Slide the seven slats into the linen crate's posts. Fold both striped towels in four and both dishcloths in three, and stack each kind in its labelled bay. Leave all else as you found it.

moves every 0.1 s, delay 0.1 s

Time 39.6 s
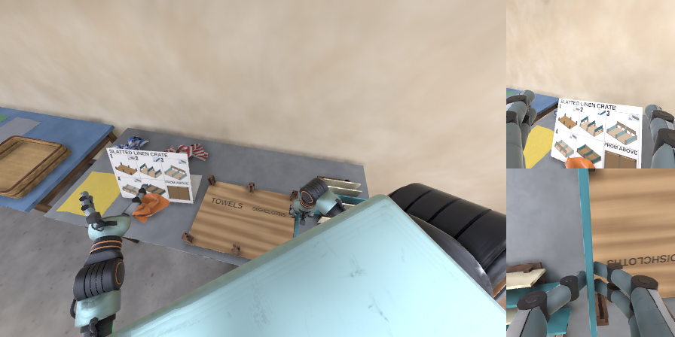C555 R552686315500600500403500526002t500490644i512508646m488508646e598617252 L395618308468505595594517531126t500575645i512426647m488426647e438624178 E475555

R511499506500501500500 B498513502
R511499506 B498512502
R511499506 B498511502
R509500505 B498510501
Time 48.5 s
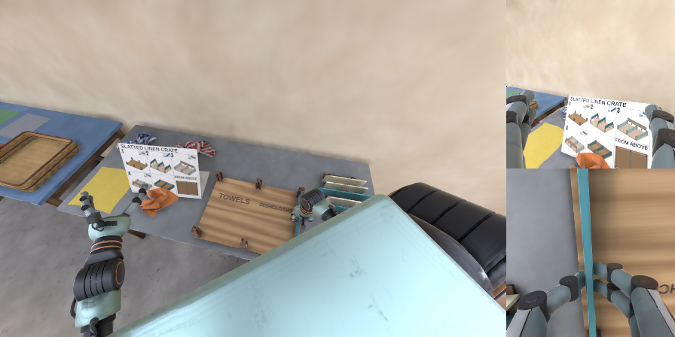C555 R557708318500600500403500523001t500490644i512508646m488508646e591621252 L395618309468504594594517531126t500575645i512426647m488426647e437625178 E475555

hold
hold
R501508499
hold
R501509499
R501510499
hold
R501510499
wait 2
R501507499
R501504499
R501502499
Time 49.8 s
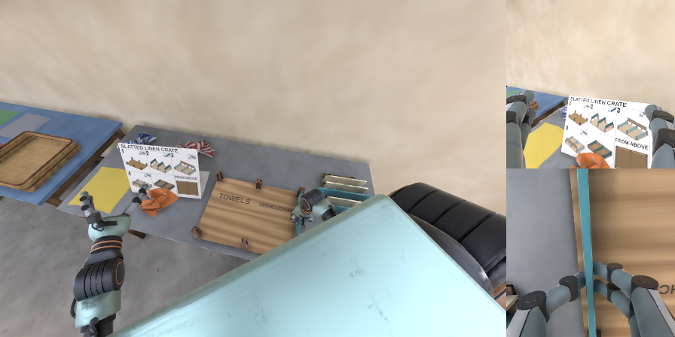C555 R557709318500600500403500523001t500489644i512508645m488508646e591621252 L395618309468504595594516531126t500575645i512426647m488426647e438625179 E475555

R500500499
R500498499
R500497499
R500496499
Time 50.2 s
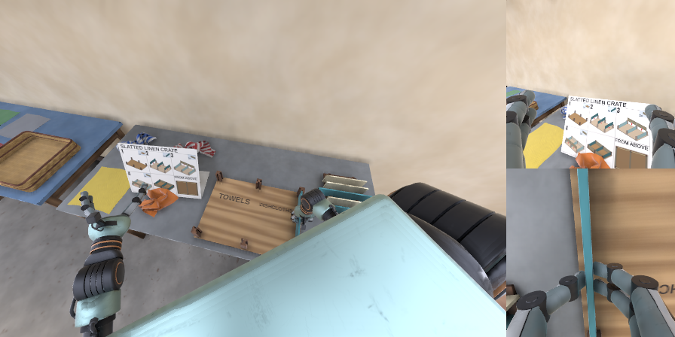C555 R557708317500600500403500523002t500489644i512508646m488508646e591621251 L395618308468505594594517531126t500575645i512426647m488426647e437624178 E475555

R500495499
hold
hold
hold
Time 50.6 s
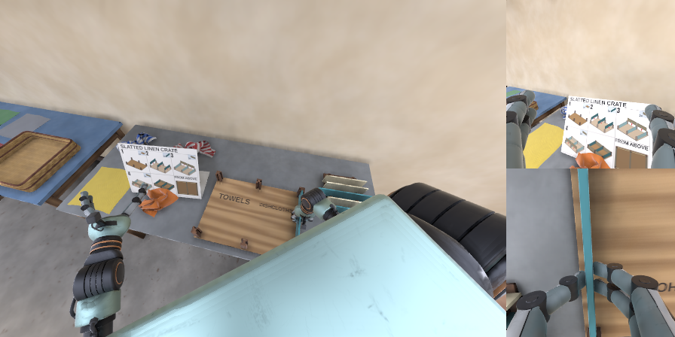C555 R557707317500600500403500523002t500489644i512508646m488508646e592621251 L395618308468505594594517531126t500575645i512426647m488426647e437624178 E475555

R500502499
R500504499
R500505499
R500505499
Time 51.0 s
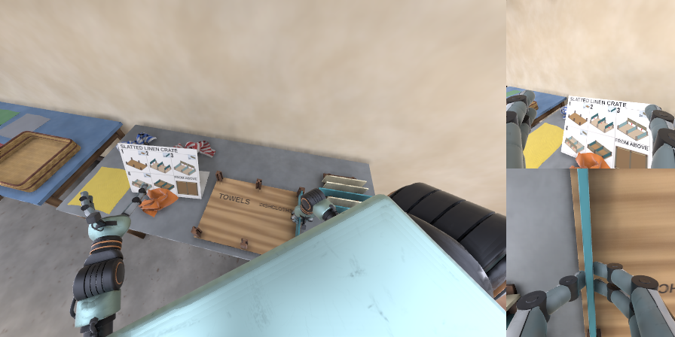C555 R557708317500600500403500523002t500489644i512508646m488508646e591621251 L395618308468505594594517531126t500575645i512426647m488426647e437624178 E475555

R500505499
R500507499
hold
hold
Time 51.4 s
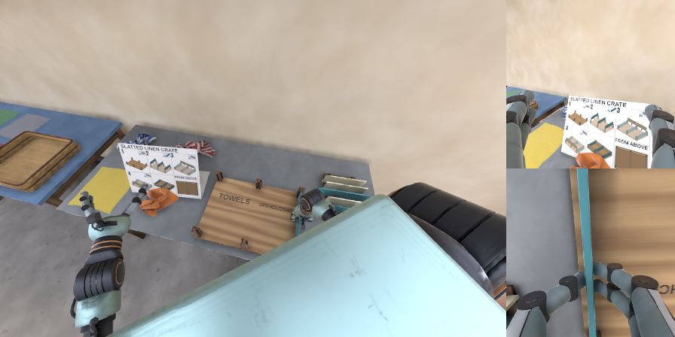C555 R557709318500600500403500523002t500489644i512508645m488508646e591621252 L395618309468504594594517531126t500575645i512426647m488426647e437625178 E475555

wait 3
R501506499t500515493i500489495m500489495
R501504499t500501500i500499500m500499500
R501503499t500498500i500501500m500501500
R501501499t500497500i500502500m500502500
Rt500497500i500503500m500503500
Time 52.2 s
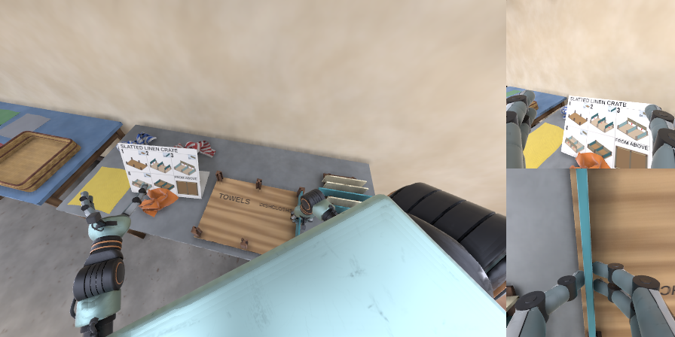C555 R557709317500600500403500523006t500487645i512509646m488510646e591621251 L395618308468505594594517531126t500575645i512426647m488426647e437624178 E475555

Rt500492500i500510500m500510500
Rm500510500
hold
Ri500504501
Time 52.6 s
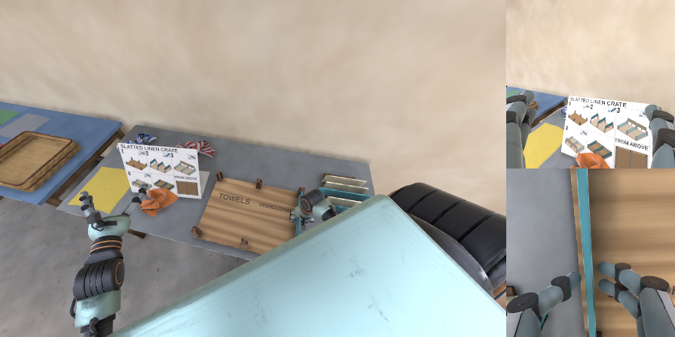C555 R557709317500600500403500523022t500479645i512518646m488518646e591621251 L395618309468505594594517531126t500575645i512426647m488426647e437625178 E475555

Rt500499501
hold
hold
R499493500
R499486501
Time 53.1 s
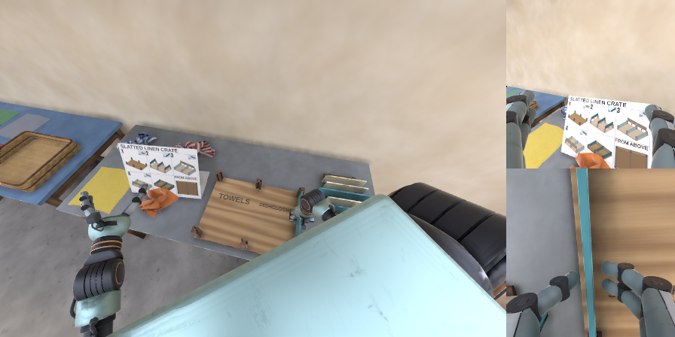C555 R557709317500600500403500523026t500478646i512520647m488521646e591621251 L395618309468505594594517531126t500575645i512426647m488426647e437625178 E475555

R500479501501501500500
R500475500501503500500
R501477500500508500500
R501480501500514500500
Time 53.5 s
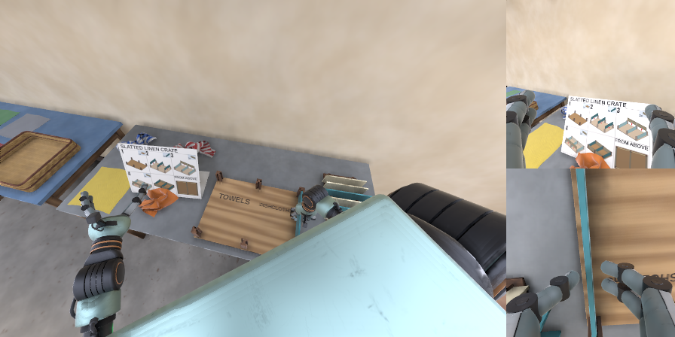C555 R557699317500600501403500526026t500478646i512520647m488521646e595619252 L395618309468505594594517531126t500575645i512426647m488426647e437625178 E475555

R502484501500517500500
R502486500500517500500
R503489500500517500500
R503490500500517500500
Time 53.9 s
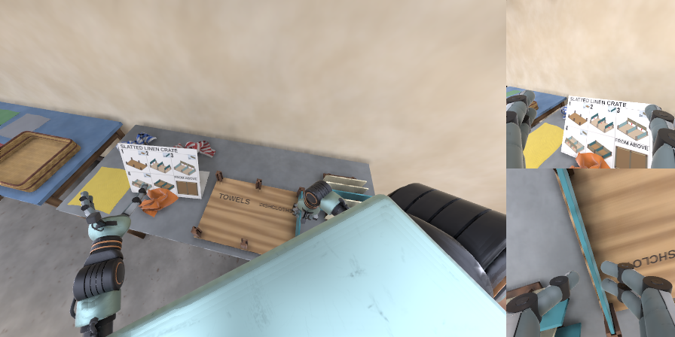C555 R558693318500600501412500548026t500478646i512520647m488521646e601615253 L395618308468505594594517531126t500575645i512426647m488426647e437624178 E475555

R504491500500517500500
R504492500500517500500
R504493500500517500500
R504493499500517500500
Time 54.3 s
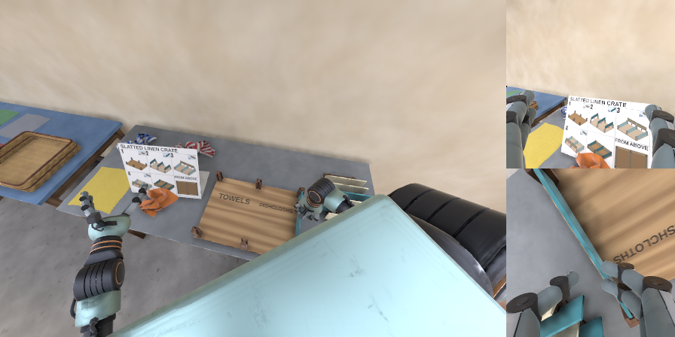C555 R560689318500600501427500569026t500478646i512520647m488521646e605612255 L395618309468505594594517531126t500575645i512426647m488426647e437625178 E475555

R505493500500517500500
R505493500500517501500
R506493499500517501500
R508493499500517500500
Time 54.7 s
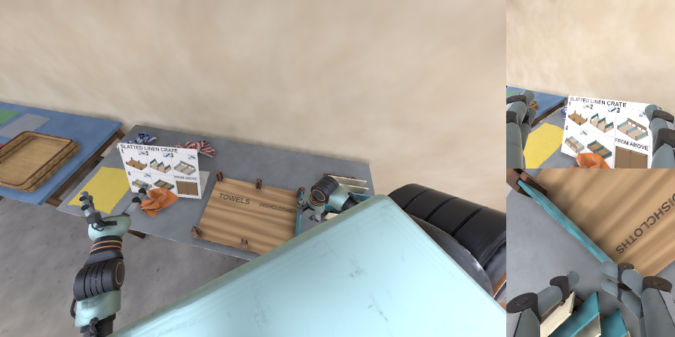C555 R562686318500600501447499585026t500478646i512520647m488521646e609608258 L395618309468505594594517531126t500575645i512426647m488426647e437625178 E475555

R509493499500517500500
R510494499500517500500
R511494498500517500500
R513494498500517500500
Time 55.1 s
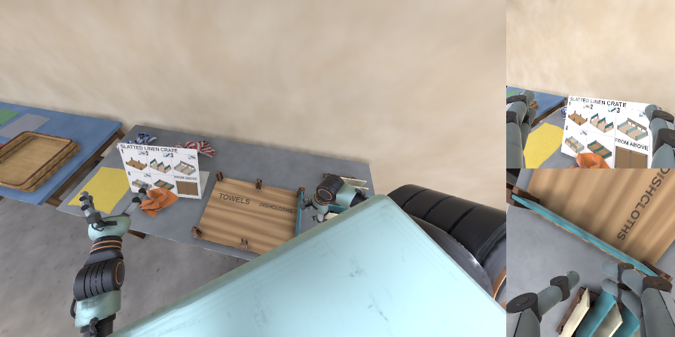C555 R566684318500600501470499595026t500478646i512520647m488521646e616600262 L395618309468505595594517531126t500575645i512426647m488426647e437625178 E475555

R514494498500517500500
R514495498500517500500
R515495498500518500500
R515496498500517501500
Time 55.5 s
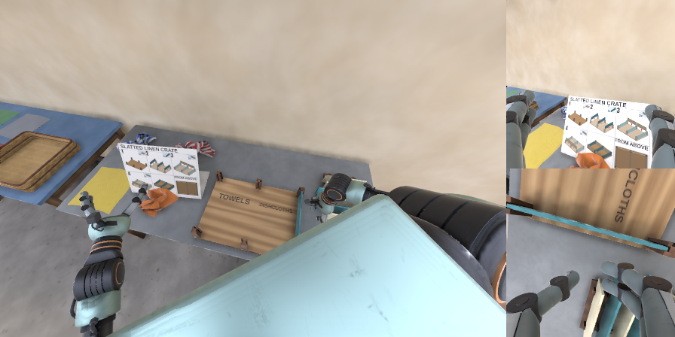C555 R571681317501600501495499600026t500478646i512520647m488521646e623588269 L395618309468505595594517531126t500575645i512426647m488426647e437625178 E475555

R514496498500515501500
R512497498500513500500
R509498498500510500500
R506499498500506500500
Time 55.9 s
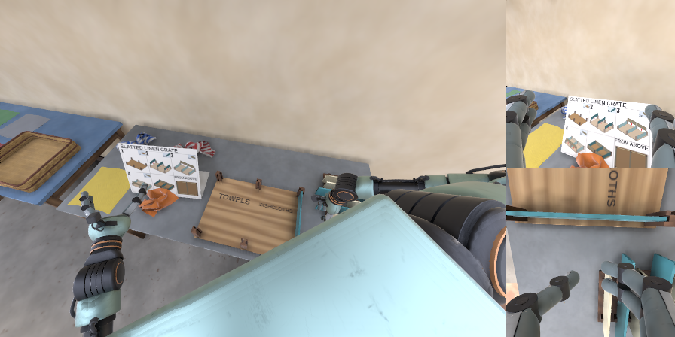C555 R577680316500600501516499599026t500478646i512520647m488521646e627570283 L395618308468505594594517531126t500575645i512426647m488426647e437624178 E475555

R503499499
hold
hold
hold
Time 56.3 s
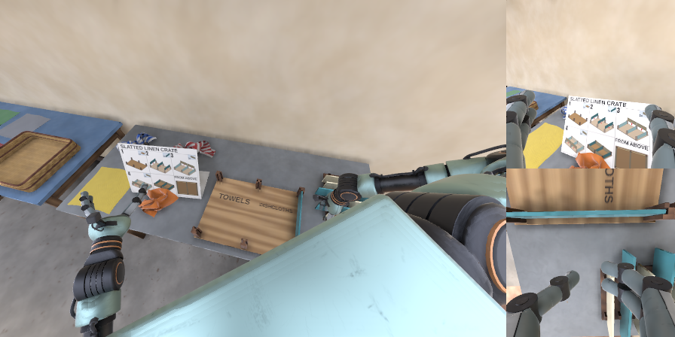C555 R578680316500600501519499598026t500478646i512520647m488521646e626563290 L395618308468505594594517531126t500575645i512426647m488426647e437624178 E475555

R502500505t500503499i500498499m500499500
R504501511t500508497i500494498m500495499
R508503519t500503499i500498500m500499500
R511505525t500507498i500495499m500495499
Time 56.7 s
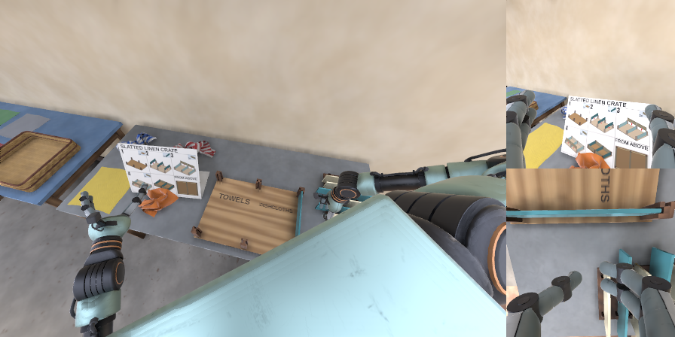C555 R580680319500600501519499598018t500483644i512517645m488518646e626565289 L395618308468505594594517531126t500575645i512426647m488426647e437624178 E475555

R516506531t500499500i500501500m500499500
R520507533499500500500t500497502i500502501m500501501
R522508533m500502501
R523509530
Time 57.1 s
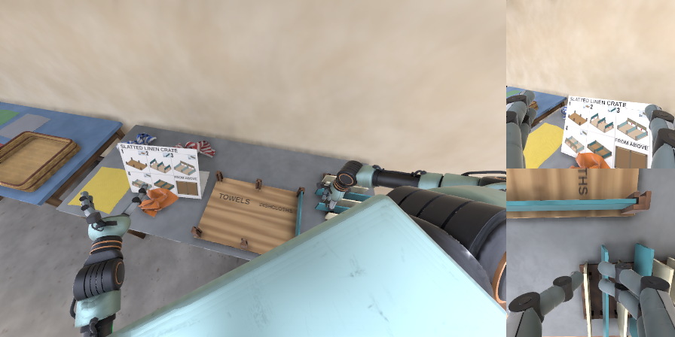C555 R587683332500600499519501598019t500482645i512518646m488518646e626576282 L395618309468505595594517531126t500575645i512426647m488426647e437624178 E475555

R525509526t500499500
R529509524
R533509521
R537509519
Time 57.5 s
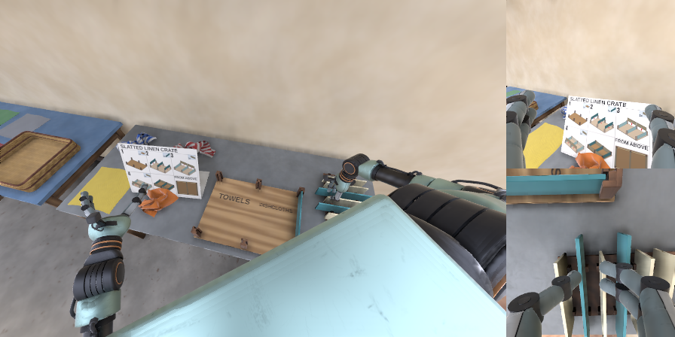C555 R598687343500600499519501598021t500480645i512519647m488518646e622586280 L395618308468505595594517531126t500575645i512426647m488426647e437624178 E475555

R539511516
R540512515
R538514512
R535515510
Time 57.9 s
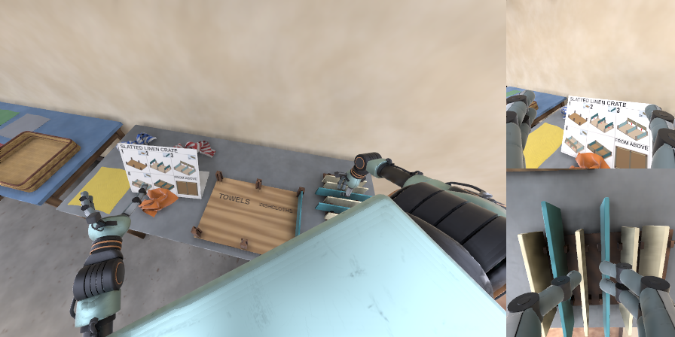C555 R615692350500600499519501598021t500480645i512519647m488518646e618591282 L395618308468505595594517531126t500575645i512426647m488426647e437624178 E475555

R531517507
R525516505
R518513503
R512509501
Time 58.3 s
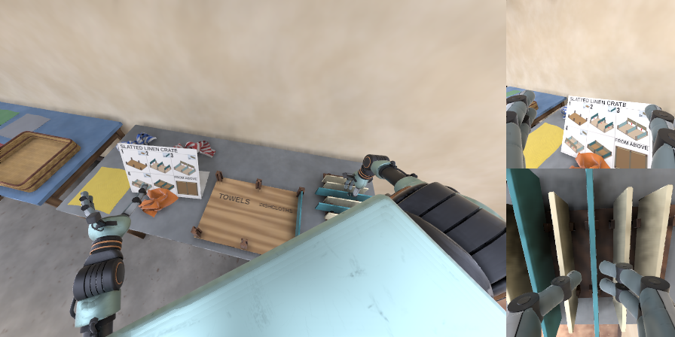C555 R627699353499600499519501598021t500480645i512519647m488518646e612599287 L395618308468505594594517531126t500575645i512426647m488426647e437624178 E475555

R506504500
hold
hold
hold
R499505499
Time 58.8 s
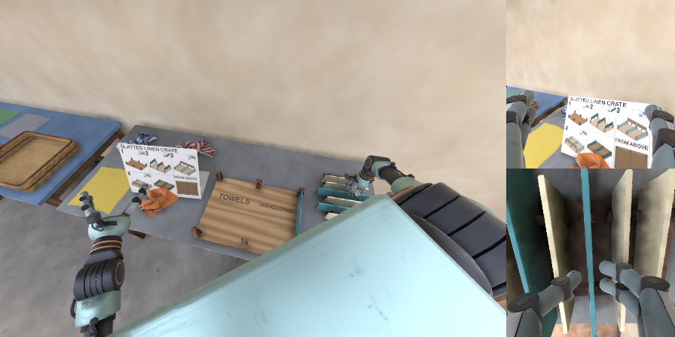C555 R629701353500600500519500598021t500480645i512519647m488518646e609601289 L395618308468505594594517531126t500575645i512426647m488426647e437625178 E475555

R499510499
R498513500
R499512500
R500512500
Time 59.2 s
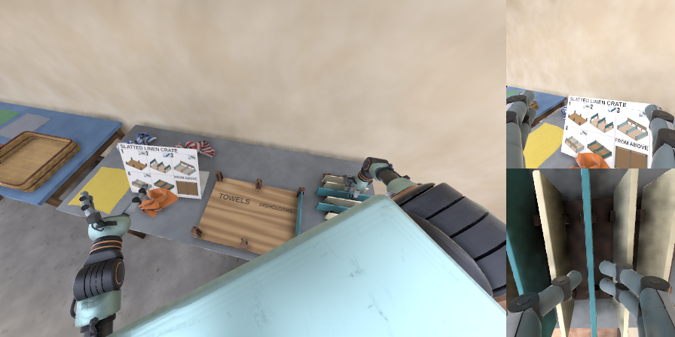C555 R629704353500600500519500598021t500480645i512519647m488518646e606603291 L395618308468505594594517531126t500575645i512426647m488426647e437624178 E475555

R500511500
R499507499
hold
R500500499
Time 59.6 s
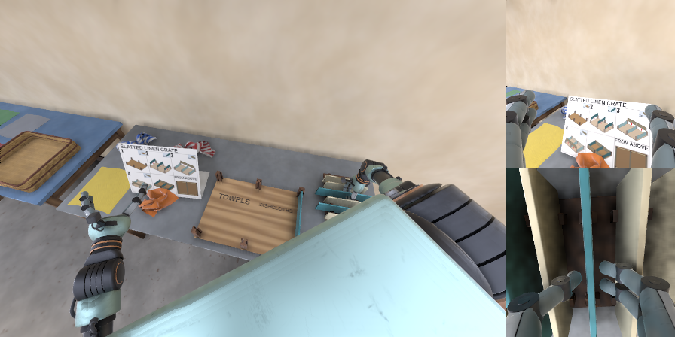C555 R629709353500600500519500598021t500480645i512519647m488518646e601605294 L395618308468505594594517531126t500575645i512426647m488426647e437624178 E475555

hold
Rt500504500i500496500m500496500
Rt500505500i500495500m500495500
Rt500505500i500495500m500495500
Rt500505500i500495500m500495500
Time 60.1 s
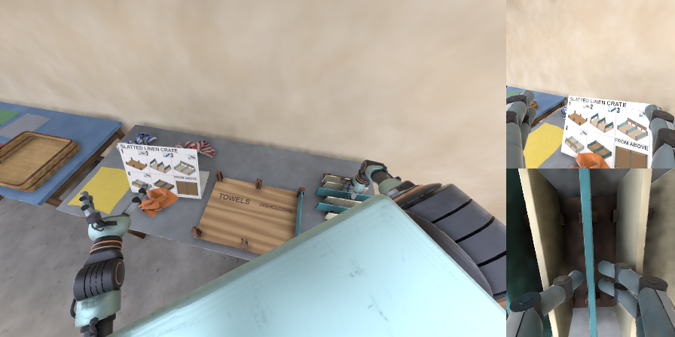C555 R629709353500600500519500598016t500483645i512516647m488516647e601605294 L395618308468505594594517531126t500575645i512426647m488426647e437624178 E475555

Rt500505500i500495500m500495500
Rt500505500i500495500m500495500
Rt500505500i500494500m500495500
Rt500505498i500495498m500496498
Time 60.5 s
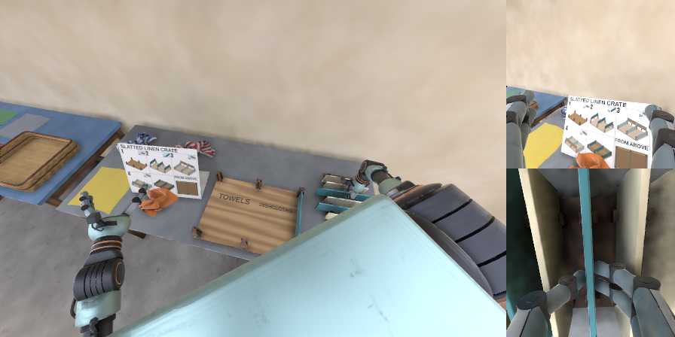C555 R629709353500600500519500598006t500488646i512511647m488511647e601605294 L395618308468505594594517531126t500575645i512426647m488426647e437625178 E475555

Rt500516492i500487494m500487494
Rt500526484i500480489m500480489
Rt500528482i500478488m500478488
Rt500528482i500477488m500477488
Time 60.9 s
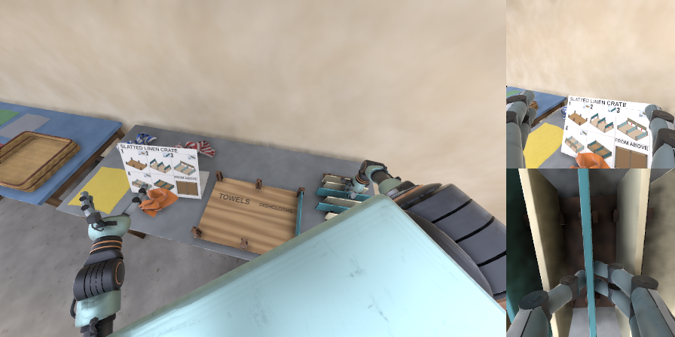C555 R629709353500600500519500598002t500490645i512509647m488509646e601605294 L395618308468505594594517531126t500575645i512426647m488426647e437624178 E475555

Rt500528483
hold
hold
R500493500
R500487500
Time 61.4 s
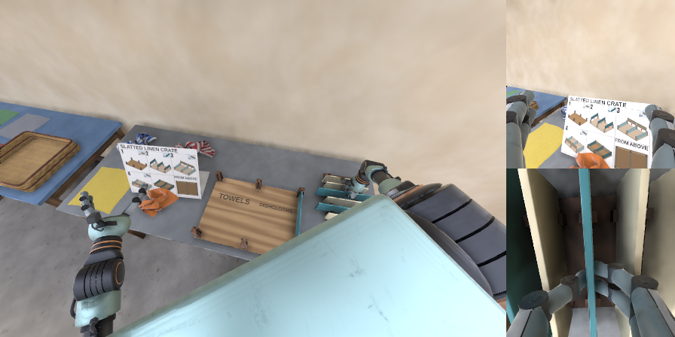C555 R629709353500600500519500598002t500491645i512509647m488509646e601605294 L395618308468505594594517531126t500575645i512426647m488426647e437624178 E475555

R501478499501500500500
R500472499
R500468499
R500468499
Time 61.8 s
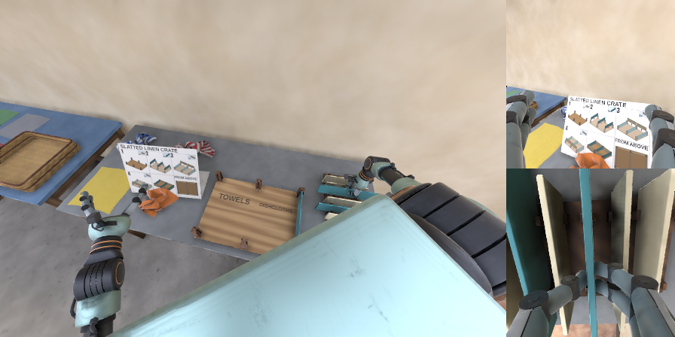C555 R629699354500600501519499598002t500491645i512509647m488509646e609601288 L395618309468505595594517531126t500575645i512426647m488426647e437625178 E475555

R500469499
R499470500
R499475500
R499483499
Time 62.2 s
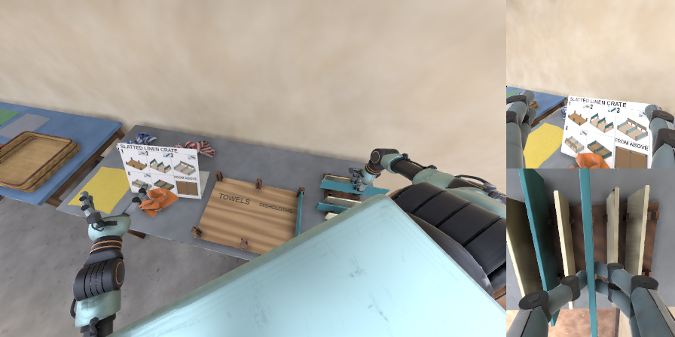C555 R629687353501600501519499598002t500491645i512509647m488509646e619588286 L395618308468505594594517531126t500575645i512426647m488426647e437625178 E475555

R500491499
hold
hold
hold
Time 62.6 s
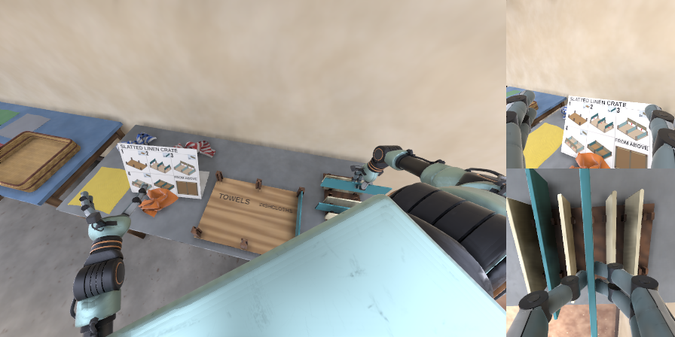C555 R629684353500600501519499598002t500491645i512509647m488509646e622583286 L395618308468505594594517531126t500575645i512426647m488426647e437624178 E475555

B499501500
R499499499 B493506502
B481516505
B470525508
B463530509
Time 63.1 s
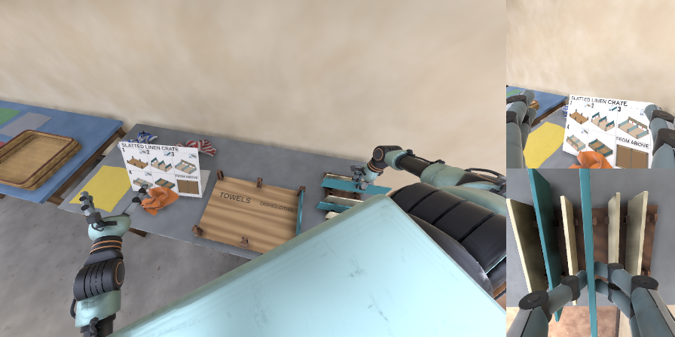C555 R628685352500600500519500598002t500491645i512509647m488509646e621582284 L395618308468505594593517531126t500575645i512426647m488426647e436624175 E475555

B465529509
B474522507
B488511504
hold
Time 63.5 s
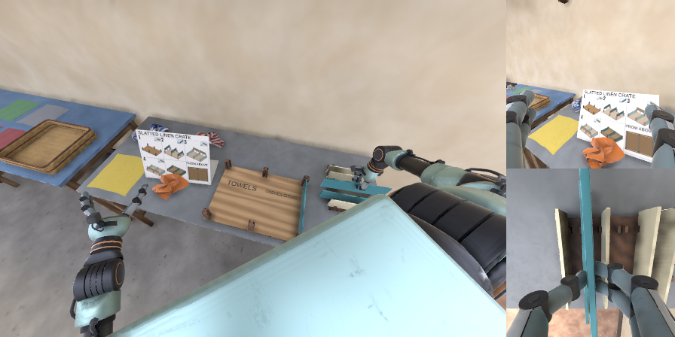C554 R629683355500600501519499598002t500491645i512509647m488509646e623583290 L396618309468504595594516531126t500575645i512426647m488426647e438625181 E475555

hold
hold
hold
hold
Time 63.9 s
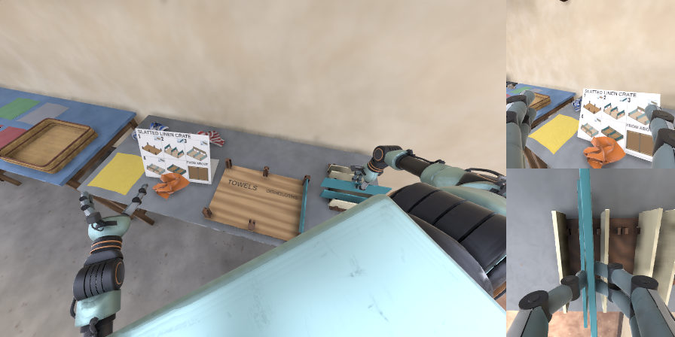C555 R628684352500600500519500598002t500491645i512509647m488509646e621582284 L395618308468505594593517531126t500575645i512426647m488426647e437624176 E475555

hold
hold
hold
hold
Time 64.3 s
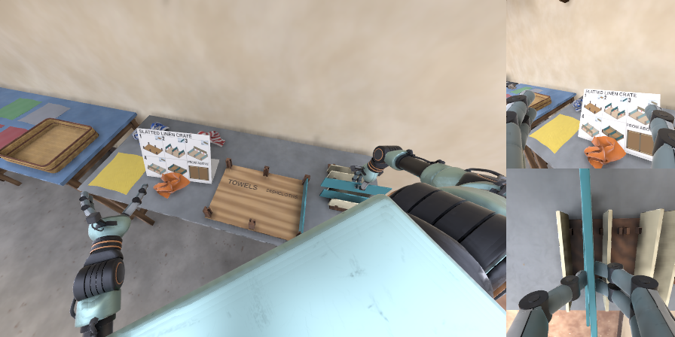C555 R629684353500600501519499598002t500491645i512509647m488509646e622583287 L395618309468504595594517531126t500575645i512426647m488426647e437625178 E475555

hold
R492498498500498500500
R484498499500495500500
R473499499500491500500
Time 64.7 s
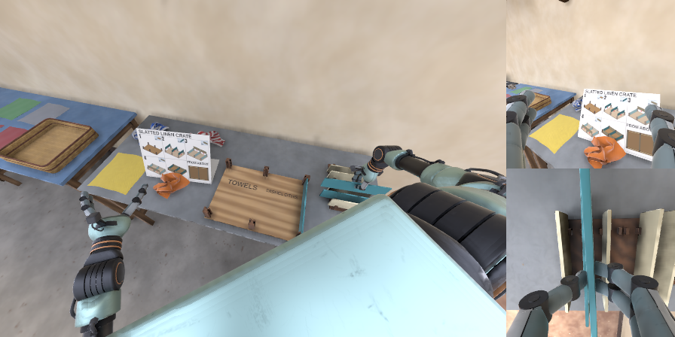C555 R629684353500600500519500598002t500491645i512509647m488509646e621583286 L395618308468505594594517531126t500575645i512426647m488426647e437624178 E475555

R464499499500488500500
R455498498500485500500i500476487
R449498498500482500500
R445498498500481500500
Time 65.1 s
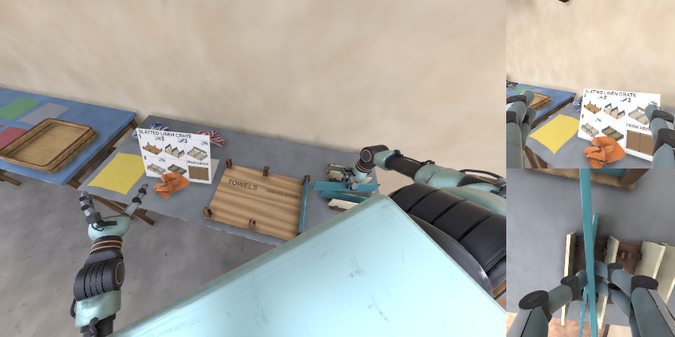C555 R614684353500600500502500600002t500491645i512509647m488509646e621584285 L395618308468505594594517531126t500575645i512426647m488426647e437624178 E475555

R446499499500481500500
R447499498500481500500
R449499498500481501500
R450499497500480501500
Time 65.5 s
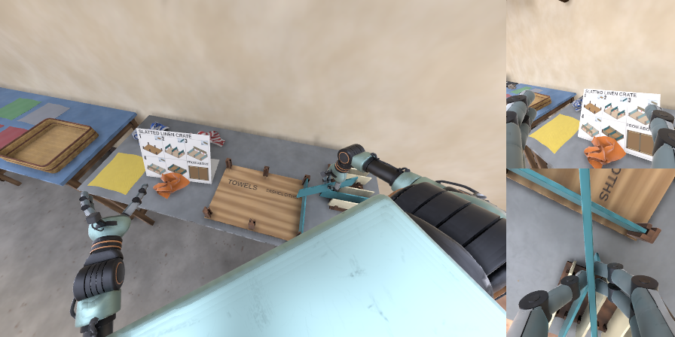C555 R591683352500600501474500596002t500491645i512509646m488509646e616595283 L395618308468505594594517531126t500575645i512426647m488426647e437625178 E475555

R451500496499480500500
R452500496500480500500
R452500497500480500500
R453500497500480500500
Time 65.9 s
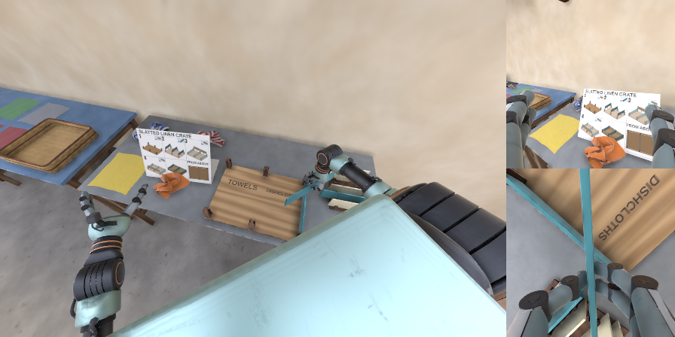C555 R570683351500600500447500585002t500491645i512509646m488509646e604610281 L395618308468505594593517531126t500575645i512426647m488426647e437625178 E475555

R452500497500480500500
R452500498500481500500
R451500499500481500500
R451500500500481500500
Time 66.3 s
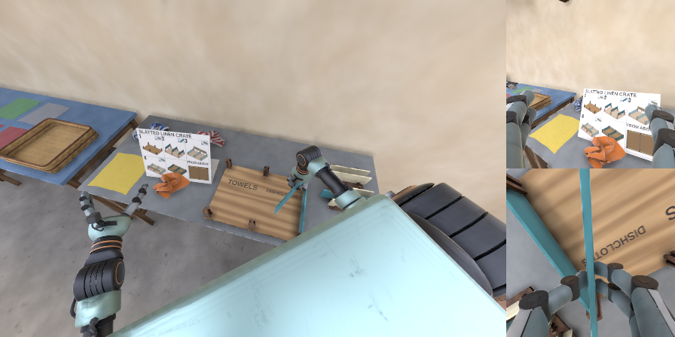C555 R550684350500600500425500566002t500491645i512509647m488509646e585622279 L395618308468505594593517531126t500575645i512426647m488426647e437625178 E475555

R449501501500482500500
R449503503500483500500
R448505503500485500500
R453506504501487500500
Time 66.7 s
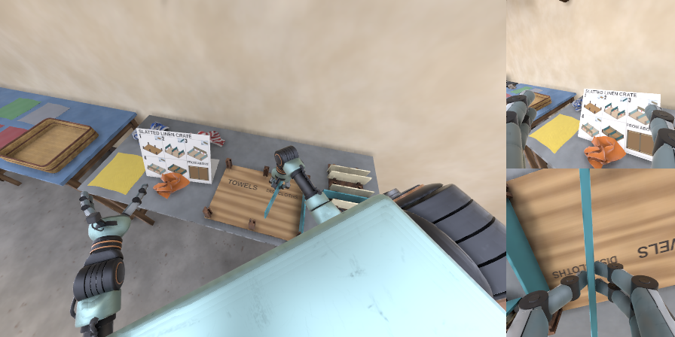C555 R529684351500600500410500544002t500491645i512509647m488509646e562629279 L395618308468505594593517531126t500575645i512426647m488426647e438625178 E475555

R460505504501489500500
R471504503500492500500
R480502502500495500500
R491501500
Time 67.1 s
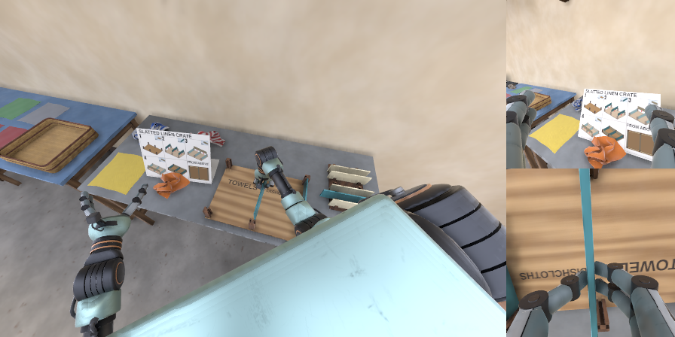C555 R512687353500600500404500528002t500491645i512509647m488509646e545629281 L395618308468505594594517531126t500575645i512426647m488426647e438625178 E475555

R497499500
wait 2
R501500499
R501500499500499500500
hold
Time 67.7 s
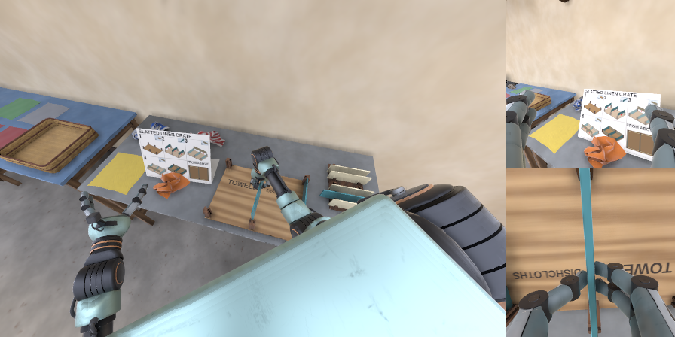C555 R509687353500600500404500527002t500491645i512509647m488509646e543628281 L395618308468505594594517531126t500575645i512426647m488426647e438624178 E475555

hold
hold
Rt500527484
hold
R501499499
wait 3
R501500500
R502501501
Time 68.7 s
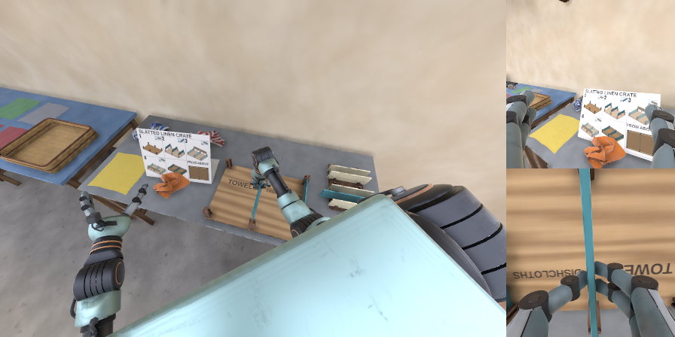C555 R509687353500600500403500526002t500491645i512509647m488509646e543629281 L395618308468505594594517531126t500575645i512426647m488426647e438624178 E475555

R501502501
R501502500
R501502499
R501502499
